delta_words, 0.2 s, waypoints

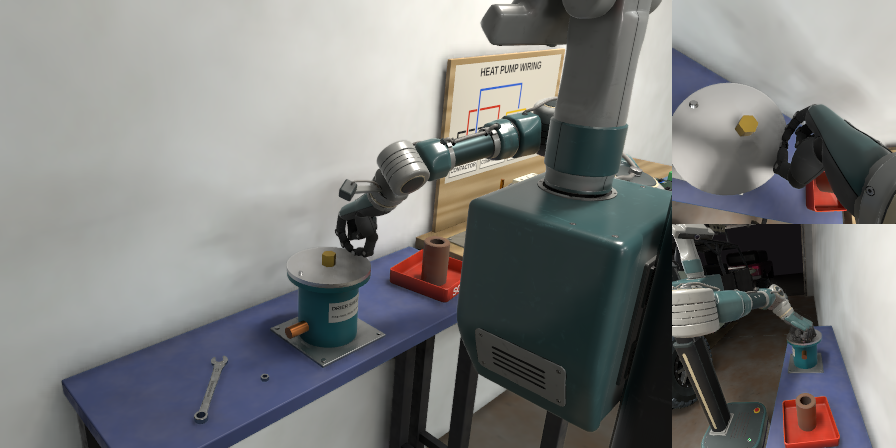R 49 478 1023, 1 100 -1, -58 2 82, 5, tips 17 33 106, 19 60 108, 7 45 63, -10 43 56, -22 41 51. Camera 1407, 1 38 93, 100 -2 0

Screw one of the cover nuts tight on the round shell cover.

R away 1 ccw 26 open 5t500496500i499505499m500500502r500499502l500500501
